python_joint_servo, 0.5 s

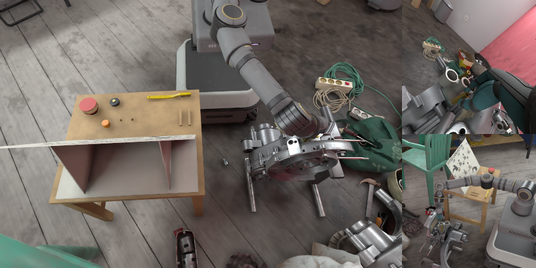R joints 11 91 79 41 -38 75 -85, 558 230 482, -4 13 -99, -27 95 14, 9, tips 12 24 105, 13 54 106, 5 37 62. Torso joints 180. Base. Camera 881 -108 1099, -48 1 -88, 4 100 -1
arm.servo_j([0.192, 1.590, 1.387, 0.720, -0.655, 1.302, -1.491])
arm.gripper.move(0.009)
arm.move_thumb(0.012, 0.024, 0.105)
arm.move_index(0.013, 0.054, 0.106)
arm.move_middle(0.005, 0.037, 0.062)
torso.move(0.180)
base.move(0.000, 0.000, 0.000)

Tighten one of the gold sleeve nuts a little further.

arm.servo_j([0.192, 1.589, 1.387, 0.720, -0.655, 1.301, -1.489])
arm.gripper.move(0.000)
arm.move_thumb(0.013, 0.035, 0.103)
arm.move_index(0.014, 0.042, 0.104)
